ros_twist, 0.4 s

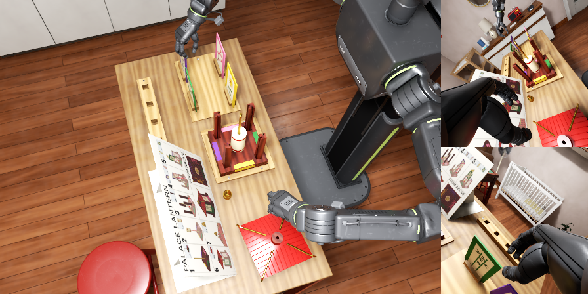R 563 -264 232, -4 15 -99, 96 28 0, 20, tips 12 23 105, 20 56 105, 5 55 105, -8 34 56, -18 33 50. L 462 350 283, 0 0 -100, -37 93 0, 49, tips 13 -8 104, 20 -71 106, 5 -70 105, -8 -34 56, -18 -33 50. Base. Camera 718 598 1296, -13 -42 -90, -96 28 1

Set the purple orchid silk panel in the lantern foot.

right_twist: {linear: {x: 0.013, y: -0.168, z: -0.090}, angular: {x: 0.05, y: 0.00, z: -0.52}}
right_gripper: {position: 0.020}
right_thumb: {thumb_x: 0.000, thumb_y: 0.000, thumb_z: 0.000}
right_index: {index_x: 0.000, index_y: 0.000, index_z: 0.000}
right_middle: {middle_x: 0.000, middle_y: 0.000, middle_z: 0.000}
right_ring: {ring_x: 0.000, ring_y: 0.000, ring_z: 0.000}
right_little: {little_x: 0.000, little_y: 0.000, little_z: 0.000}
left_twist: {linear: {x: 0.000, y: -0.001, z: 0.000}, angular: {x: 0.00, y: 0.00, z: 0.00}}
left_gripper: {position: 0.050}
left_thumb: {thumb_x: 0.000, thumb_y: 0.000, thumb_z: 0.000}
left_index: {index_x: 0.000, index_y: 0.000, index_z: 0.000}
left_middle: {middle_x: 0.000, middle_y: 0.000, middle_z: 0.000}
left_ring: {ring_x: 0.000, ring_y: 0.000, ring_z: 0.000}
left_little: {little_x: 0.000, little_y: 0.000, little_z: 0.000}
cmd_vel: {linear: {x: 0.000, y: 0.000}, angular: {z: 0.000}}
